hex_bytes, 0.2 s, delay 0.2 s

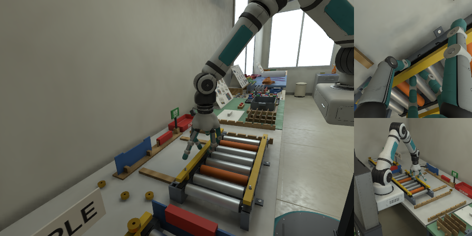R 88 336 618, -1 100 3, 86 2 -52, 30, tips 0 -23 147, 106 -35 135, 14 19 147, -14 19 147, -106 -35 135. Base. Camera 421, -2 31 95, 100 8 0

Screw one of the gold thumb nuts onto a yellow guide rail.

9577047387D87DE800D008008008008157F97E18008008008008008007E37F87E5800800800
